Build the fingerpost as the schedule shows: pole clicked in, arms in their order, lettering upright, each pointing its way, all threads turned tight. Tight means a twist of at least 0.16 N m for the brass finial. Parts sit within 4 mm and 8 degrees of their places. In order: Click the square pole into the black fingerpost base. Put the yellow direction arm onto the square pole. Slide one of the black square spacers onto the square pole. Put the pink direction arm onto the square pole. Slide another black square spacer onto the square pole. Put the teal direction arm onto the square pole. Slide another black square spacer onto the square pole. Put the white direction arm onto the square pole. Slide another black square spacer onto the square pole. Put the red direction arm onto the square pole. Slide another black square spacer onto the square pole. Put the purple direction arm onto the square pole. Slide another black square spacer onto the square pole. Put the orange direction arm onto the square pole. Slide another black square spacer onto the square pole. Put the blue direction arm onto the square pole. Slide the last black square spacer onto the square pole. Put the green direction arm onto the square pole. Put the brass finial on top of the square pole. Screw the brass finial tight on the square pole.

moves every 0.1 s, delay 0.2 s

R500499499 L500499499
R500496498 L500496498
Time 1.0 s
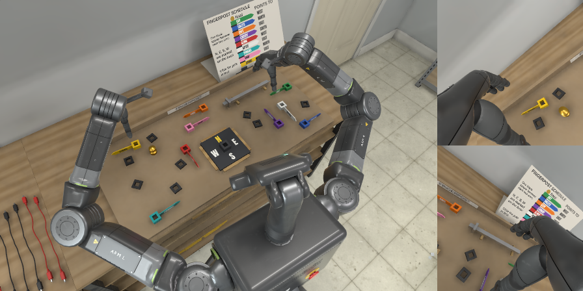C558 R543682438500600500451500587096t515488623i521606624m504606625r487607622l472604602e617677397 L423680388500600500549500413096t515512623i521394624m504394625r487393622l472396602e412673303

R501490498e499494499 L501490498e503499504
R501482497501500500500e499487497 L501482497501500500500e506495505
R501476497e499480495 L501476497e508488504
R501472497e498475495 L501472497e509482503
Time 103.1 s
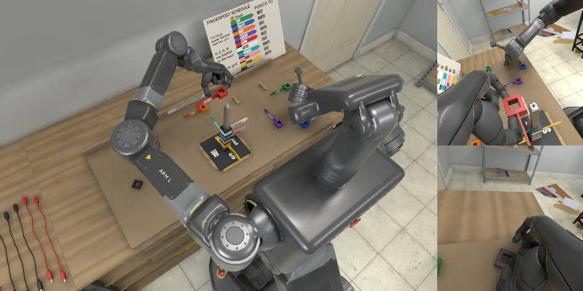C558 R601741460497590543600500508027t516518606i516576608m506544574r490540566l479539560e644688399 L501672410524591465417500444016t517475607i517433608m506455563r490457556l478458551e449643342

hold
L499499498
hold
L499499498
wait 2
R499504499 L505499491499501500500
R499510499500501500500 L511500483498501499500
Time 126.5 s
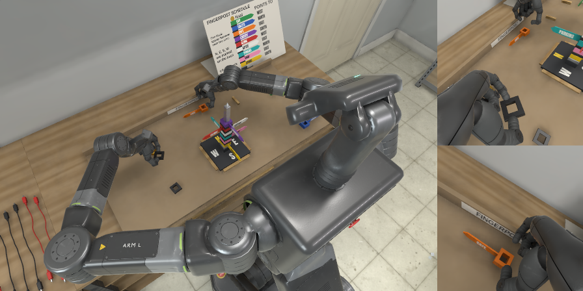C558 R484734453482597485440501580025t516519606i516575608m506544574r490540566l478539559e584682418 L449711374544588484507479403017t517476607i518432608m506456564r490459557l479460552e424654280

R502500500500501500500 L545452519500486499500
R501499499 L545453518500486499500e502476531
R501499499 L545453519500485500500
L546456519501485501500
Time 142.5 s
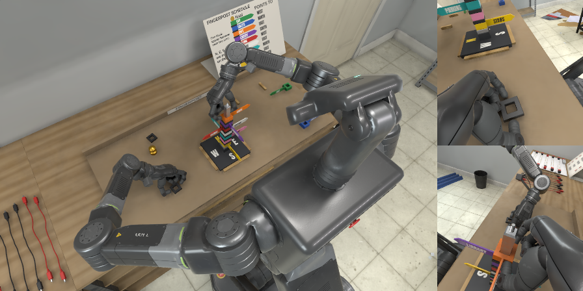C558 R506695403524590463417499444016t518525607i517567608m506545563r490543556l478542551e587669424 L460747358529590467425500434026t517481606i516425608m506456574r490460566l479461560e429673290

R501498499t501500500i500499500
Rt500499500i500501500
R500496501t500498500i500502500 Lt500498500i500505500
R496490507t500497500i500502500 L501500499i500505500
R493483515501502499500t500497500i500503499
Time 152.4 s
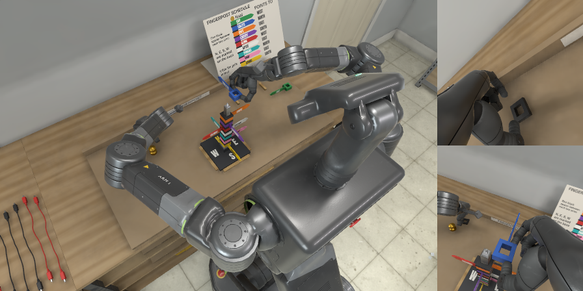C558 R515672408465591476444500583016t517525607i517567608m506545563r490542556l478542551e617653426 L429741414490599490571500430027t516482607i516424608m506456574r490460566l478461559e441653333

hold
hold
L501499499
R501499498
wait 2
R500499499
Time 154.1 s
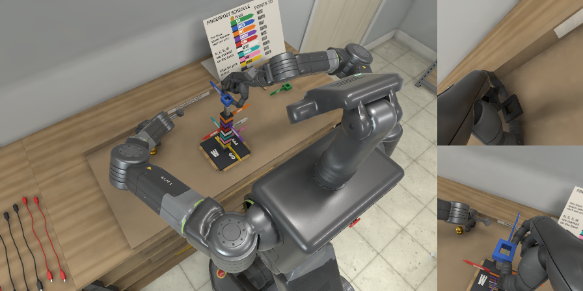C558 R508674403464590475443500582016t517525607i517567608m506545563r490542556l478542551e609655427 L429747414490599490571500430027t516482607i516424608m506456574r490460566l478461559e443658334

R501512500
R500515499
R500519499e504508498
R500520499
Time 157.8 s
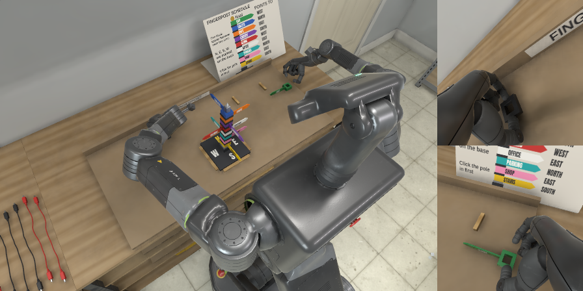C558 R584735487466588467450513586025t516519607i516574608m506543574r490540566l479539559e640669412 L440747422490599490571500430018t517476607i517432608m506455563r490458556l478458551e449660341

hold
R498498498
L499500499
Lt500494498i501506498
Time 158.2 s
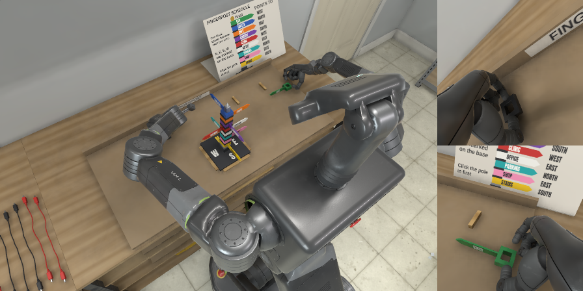C558 R584740487461589478450500587025t516519607i516574608m506543574r490540566l479539559e643673409 L440747422490599490571500430018t517476607i517432608m506455563r490458556l478458551e449660341

L499499499t500501500i500501500
Li500499500
Lt500502500i500498500
L500492499t500502500i500497500
L500481498502500498500t499503500i499497500e493486496
L499477498507500493500t499504500i499495500m500501504r500501504l500501503
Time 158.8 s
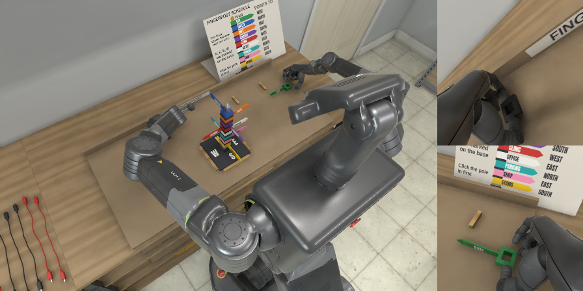C558 R584740487461589477450500587025t516519607i516574608m506543574r490540566l479539559e643673409 L440747422490599490571500430020t517478607i517431608m506455563r490458556l478458551e449660341

L499485497514500486500m500501506
L498495496520500480500m500500507r501503504l501502506
L498499496523500478500m500500506r500501505
L498500497521500479500m500500505l500500503e482514467
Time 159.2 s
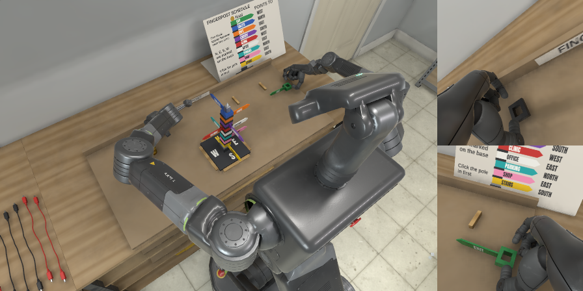C558 R584740487460589477450500587025t516519607i516574608m506543574r490540566l479539559e643672409 L440740422500600499571500430026t516482607i516426608m506456566r490459559l478459553e443656335

L499500497517500483500m500501504r500499503l500500502
L499499498511500489500r500500502l500500502
L500500498m500500501r500500502
L500499499502500499500
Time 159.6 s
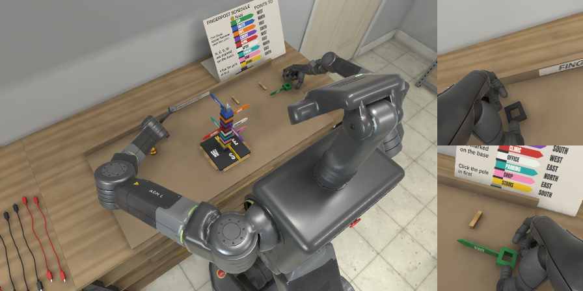C558 R584740487461589477450500587025t516519607i516574608m506543574r490540566l479539559e642672409 L440740422527593527571500430026t516482607i516425608m506456573r490460564l478460558e435661322

hold
hold
hold
L500499499e500508496
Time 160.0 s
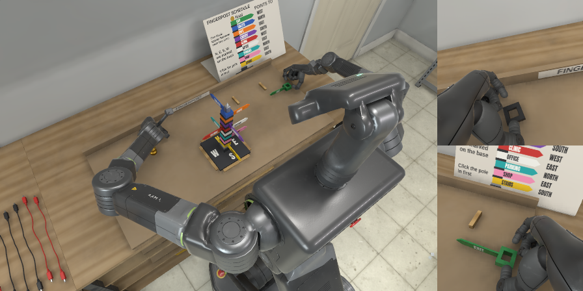C558 R584740487460589477450500587025t516519607i516574608m506543574r490540566l479539559e642673409 L440740422530590531571500430026t516482607i516425608m506456574r490460566l478460559e434662319

Le501518492
Le502524490
L500499499e504525490
Le506525491
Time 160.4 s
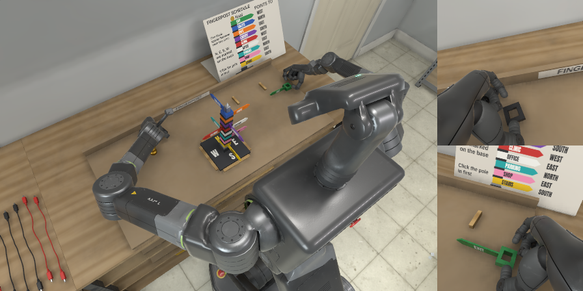C558 R584740487461589477450500587025t516519607i516574608m506543574r490540566l479539559e643673409 L440740422530590531571500430026t516482607i516425608m506456574r490460566l478460559e434666318

Le507525491
Le508525492
Le510526493
Le511525494
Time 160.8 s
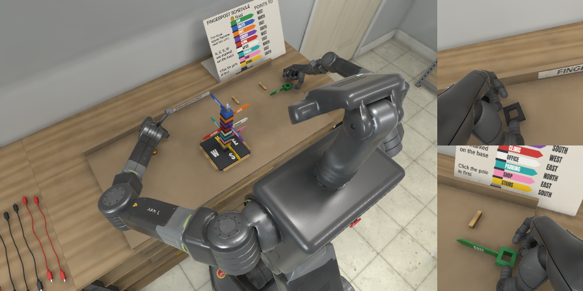C558 R584740487461589477450500587025t516519607i516574608m506543574r490540566l479539559e642672409 L440740422530590531571500430026t516482607i516425608m506456574r490460566l478460559e436676314

Le513525496
Le514525497
Le516524498
Le518524499
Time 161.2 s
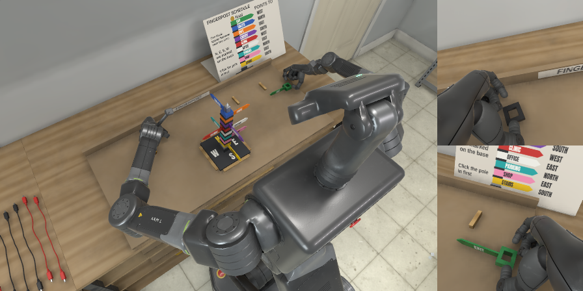C558 R584740487461589477450500587025t516519607i516574608m506543574r490540566l479539559e642673409 L440740422530590531571500430026t516482607i516425608m506456574r490460566l478460559e440686311

Le519523500
Le521522502
Le516516502
hold
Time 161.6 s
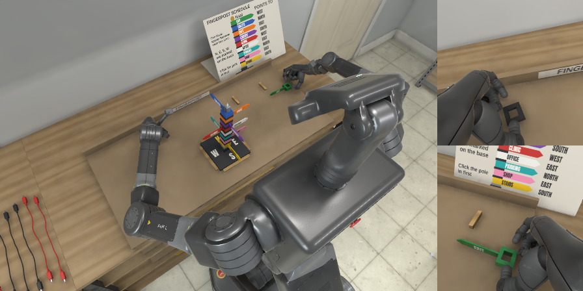C558 R584740487461589477450500587025t516519607i516574608m506543574r490540566l479539559e642673409 L440740422531590531571500430026t516482607i516425608m506456574r490460566l478460559e447696310

hold
hold
L500505499
L500510499501499499500
L500514499
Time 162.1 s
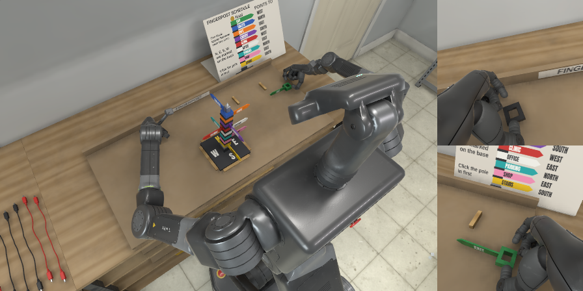C558 R584740487461589477450500587025t516519607i516574608m506543574r490540566l479539559e642673409 L440740422530590531571500430026t516482607i516425608m506456574r490460566l478460559e451700311

L500512499
L500508499
L500504498
L499501499
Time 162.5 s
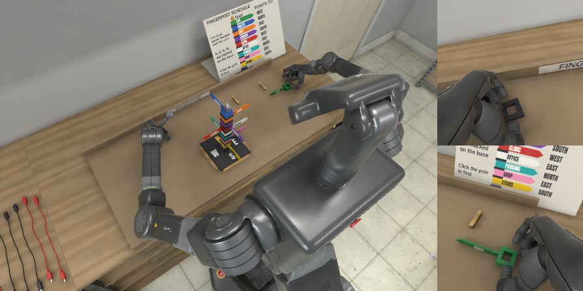C558 R584740487461589477450500587025t516519607i516574608m506543574r490540566l479539559e642673409 L440745422531590532572500430026t516482607i516425608m506456574r490460566l478460559e453701311

L499500499
hold
hold
Lt500495500i500505500
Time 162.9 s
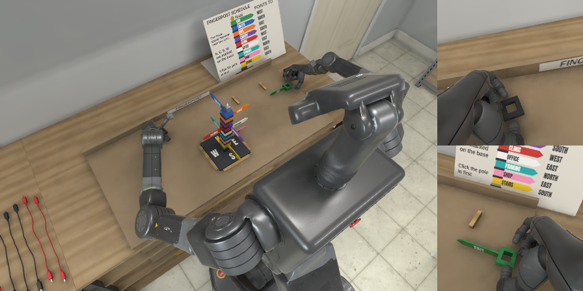C558 R584740487461589477450500587025t516519607i516574608m506543574r490540566l479539559e642673409 L440747422531590532572500431026t516482607i516425608m506456574r490460566l478460559e453702311

L500500499
Li501505500
Li500505500
Lt500498500i500505500
Lt500501500i500501500
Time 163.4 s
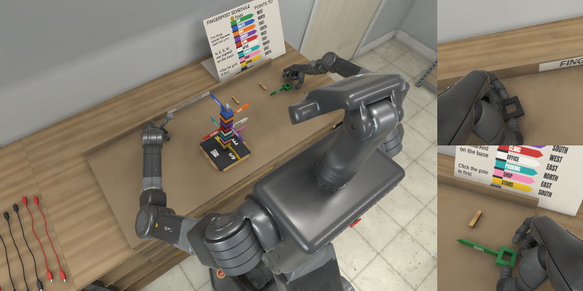C558 R584740487460589477450500587025t516519607i516574608m506543574r490540566l479539559e642673409 L440747422531590532572500431020t517478607i517430608m506456574r490460566l478460559e453702311

Lt500498499i501503498m500500499r500500499
Lt500493497i501507496m500500497r500500497l501500498
Lt500490497i502510495
L500497498t500493498i501508497m500500497r500500497l501500497
L500487498t500495499i501507498m500500497r500500497
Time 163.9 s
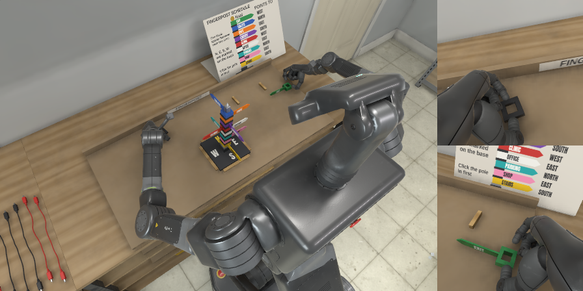C558 R584740487461589477450500587025t516519607i516574608m506543574r490540566l479539559e642673409 L440747422531590532572500431018t517477606i517432607m506456573r490460565l478460559e453702311

L502474498500503500500t500496499i501506499m500500497l501500498
L512461497500512501500m500500497r500500497l500500498
L523453496500522500500m500500497l500500498
L531448494500530500500t500496498i501507497m500500497r500499497l500500498
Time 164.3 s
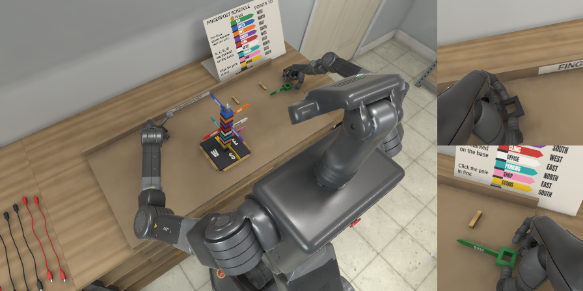C558 R584740487461589477450500587025t516519607i516574608m506543574r490540566l479539559e642673409 L441743422531590531571500430017t517476607i517432608m506456569r490460561l479460556e452701310

L535446493500534500500t500495498i501509497m500500497l500499498
L536445493500536500500t500493497i501510496m500500497r500499498l500499498
L538445493500536499500t500492497i502511496m500499498r500499498l500499498
L538444493500536499500t500491496i502512495
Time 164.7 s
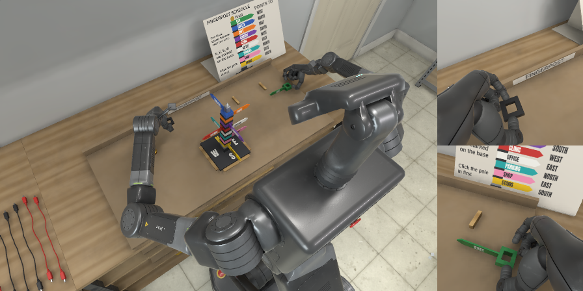C558 R584740487461589477450500587025t516519607i516574608m506543574r490540566l479539559e642673409 L452723420539590518541500409017t517476607i517432608m506456565r490460558l479460553e445693311

L539444493500536499500t500490496i502513494m500499499r500499499l500499499
L539444493500537499500t501490496r499498499
L539445493499537500500
L540445493500537500500
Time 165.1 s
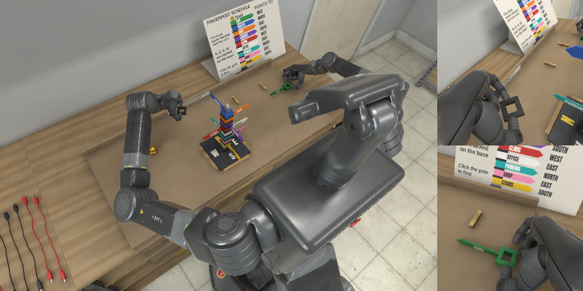C558 R584740487461589477450500587025t516519607i516574608m506543574r490540566l479539559e642673409 L468701416543590497492500400017t517476607i517432608m506455563r490459556l478459551e443683320

L542447493500536499500
L546457491500535499500e520464538
L548469490500532500500e517464530
L542485490500524500500t500493497i501509496e513474521
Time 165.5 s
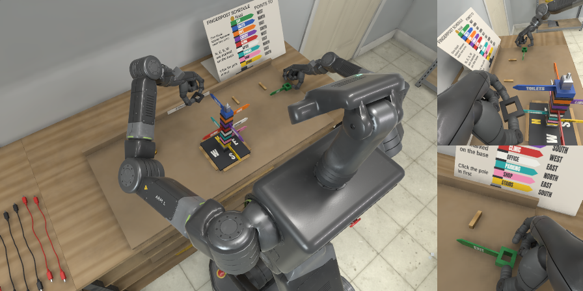C558 R584740487461589477450500587025t516519607i516574608m506543574r490540566l479539559e643673409 L484680413536590476444500417017t517476607i517432608m506455563r490457556l478458551e448669336

L532497492499516500500t500492497i502510496e513489514
L517502495t500491496i502511495e509499508
L506501497500502499500t500495498i501508497e504501503
L500500498t500497498i501506498
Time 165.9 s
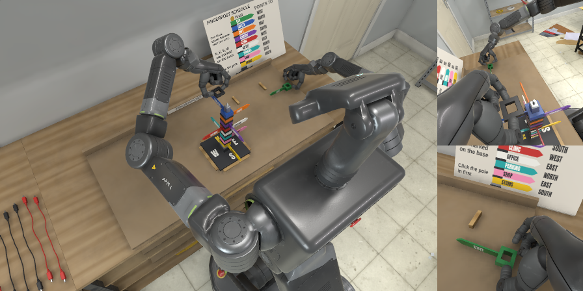C558 R584740487460589477450500587025t516519607i516574608m506543574r490540566l479539559e643672409 L501672409525590464418499442017t517476607i517432608m506455563r490457556l478458551e454659345

hold
L500499499500500500500
hold
hold
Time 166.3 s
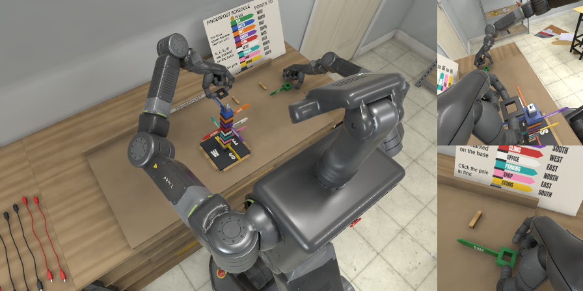C558 R584740487461589477450500587025t516519607i516574608m506543574r490540566l479539559e643672409 L502673409525590464417500444018t517476607i517432608m506455563r490457556l478458551e454660346

R499504499 L505500490501499500500
R499509498 L510500483
R499512498 L511500481501499500500
R500511498 L510500484501499500500
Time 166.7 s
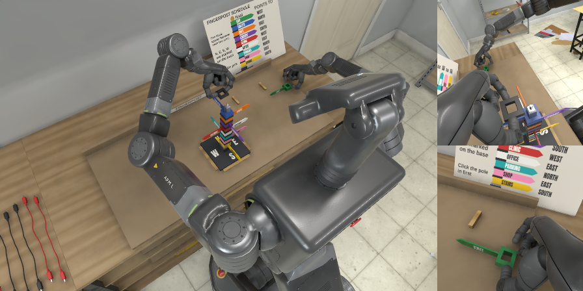C558 R584741487460589477450500587025t516519607i516574608m506543574r490540566l479539559e642673409 L503673408525590464417500444018t517476607i517432608m506455563r490457556l478458551e454660345

R499508499 L506505489501499500500
R500504499 L503508494
L500511497
L500511498
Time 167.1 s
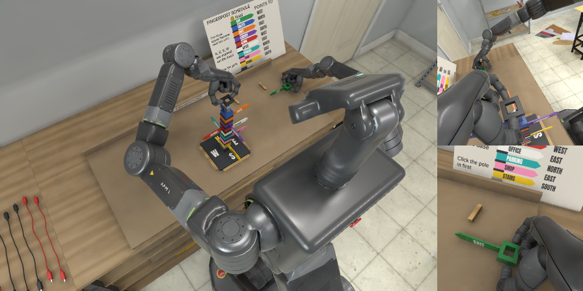C558 R584746487461589477450500587025t516519607i516574608m506543574r490540566l479539559e640676409 L507674402525591466418501443018t517476607i517432608m506455563r490457556l478458551e451664341

L500512499
L500512499
L499514498
L500516499t499495498i501508497
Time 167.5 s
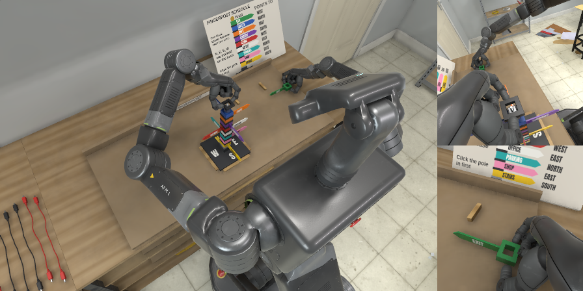C558 R584746487460589477450500587025t516519607i516574608m506543574r490540566l479539559e640676409 L507679402525590465418501443018t517476607i517432608m506455563r490457556l478458551e451667340

L500509499t499497498i501507497
hold
R499498499 L500499499t499495498i501508497
Lt499497499i501506498
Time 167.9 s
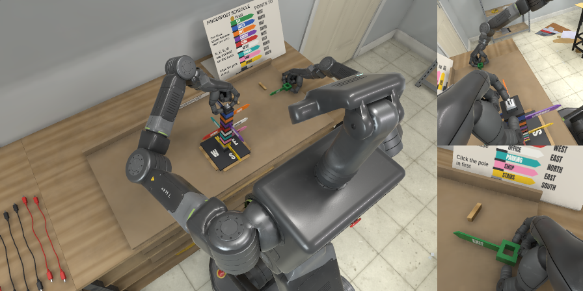C558 R584746487461589477450500587025t516519607i516574608m506543574r490540566l479539559e640676409 L507684402525590465418501443018t517476607i517432608m506455563r490457556l478458551e451670339

Lt499497498
Lt499495498i501508497
Lt499496498i501506498
R499498498 Lt499495498i501508497
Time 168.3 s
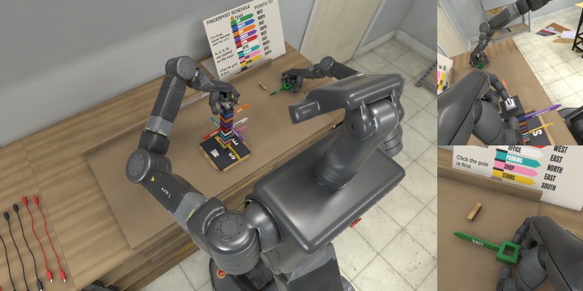C558 R584746487461589477450500587025t516519607i516574608m506543574r490540566l479539559e640676409 L507684402525590465418501443018t517476607i517432608m506455563r490457556l478458551e451670339

Lt500494497
Lt500493497i502510496
R500498499 Lt500491496i502511495
Lt500490496i502512495
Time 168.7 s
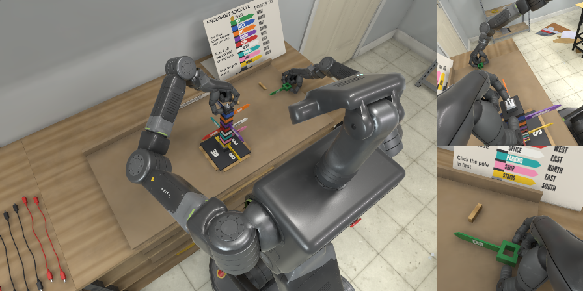C558 R584746487461589477450500587025t516519607i516574608m506543574r490540566l479539559e640676409 L507684402525590466418501443018t517476607i517432608m506455563r490457556l478458551e451670339

hold
Rt501504500i501495500 Lt500495498i501507498
R500499499 L500498499t501500500i501500500
R500500499i501495500 Lt500501500i500499500
Rt500502500i500495500 Lt500502500i500498500
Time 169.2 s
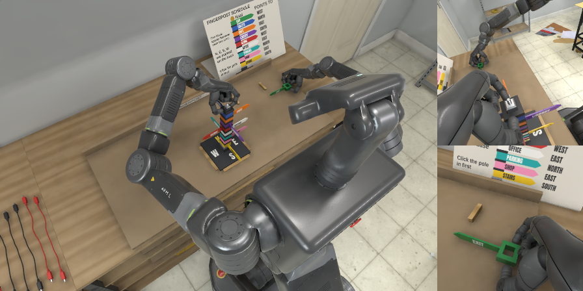C558 R584746487461589477450500587024t516520607i516573608m506543574r490540566l479539559e640676409 L507684402525591466418501443017t517476607i517433608m506455563r490457556l478458551e451670339

Rt500503500i500495500 L497494502t499503500i499498500
Rt499500500i500499500 L492485510t499503500i499497500
Rt500503499i501496498m500500499r500500499l500500499 L479479512501497501500t499504499i499495499m500501504r500501504l501502502
Rt500507497i501492496m500500497r500500497l500500498 L463478507502490504500t500501499m500501506l501502503
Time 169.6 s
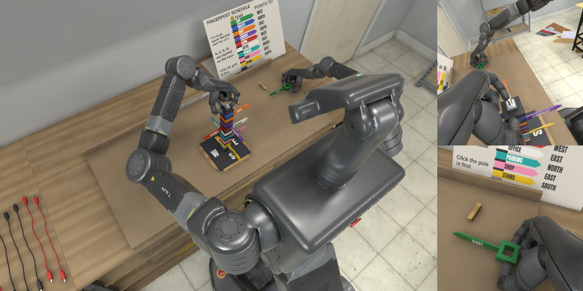C558 R584746487460589477450500587017t517523607i517567608m506543574r490540566l479539559e640676409 L507684403525590466418501442021t517479607i517430608m506455563r490457556l478458551e451670339

Rt501511496i502489495l500500497 L449483493503480507500m500500506r500502507l501502506e470488473
Rm500500497r500500497 L442490476503472509500t500499500m500500506e458494452
R499491497t501512496i502488495m500500497r500500497l501501497 L441504469503468511500m500500506r500500504l500501503
R499479497m500500497 L442519473502466512500r500500502l500500502
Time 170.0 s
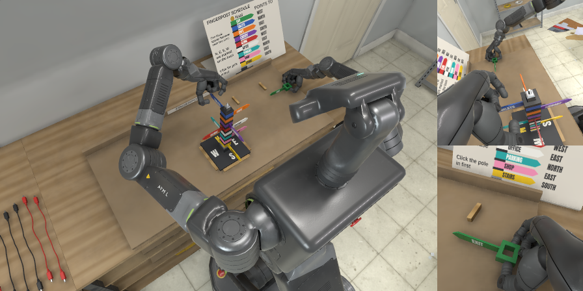C558 R584746487460589477450500587016t517524606i517567607m506543572r491540564l479539557e640676409 L494676406525592471427498432025t517481606i516426607m506456568r490459560l479460554e446664336

R493467492497500498500i502487495m500500497r499500497l501501498 L446534483500467513500r500500502l500500502
R481461480490499494500m500500497r499500497l500500498 L452545492498468512500
R471459469487499492500 L455551498497470511500r500500502
R467459464488499493500m500500497r500501497l500500498 L455553500496471511500
